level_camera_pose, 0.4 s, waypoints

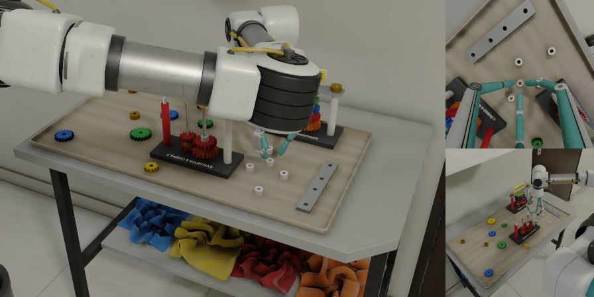R 109 693 1039, 0 100 0, -100 0 6, 29, tips 0 -21 199, 18 11 199, -18 11 199. Base. Camera 739, 0 55 83, 100 0 0
R527673510500600500400500506029t500500500i500500500m500500500 B500500500

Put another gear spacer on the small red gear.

R527680510500600500400500506029m500499500
